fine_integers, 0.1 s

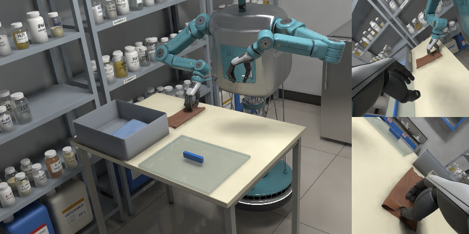R 327 -172 18, 10 0 -100, 100 -1 10, 29, tips 14 23 124, 21 67 125, 4 67 126. L 401 175 263, 3 -8 -100, -33 94 -9, 30, tips 15 -24 125, 21 -69 126, 4 -69 126. Base. Camera 1858 1116 953, -66 -61 -44, -63 76 -12
32706,-17175,1826,21870,21552,1052,2935,1429,2288,12417,2126,6720,12541,413,6725,12552,40121,17498,26255,-5281,30792,-1357,3011,1538,-2421,12456,2084,-6940,12574,418,-6924,12557,0,0,0

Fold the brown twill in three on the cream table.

32553,-17307,1526,21874,21529,1029,4081,1517,1326,12419,2124,6926,12562,414,6893,12545,40132,17478,26264,-5281,30792,-1354,3019,1469,-2505,12451,2081,-6947,12572,421,-6861,12551,15,0,0
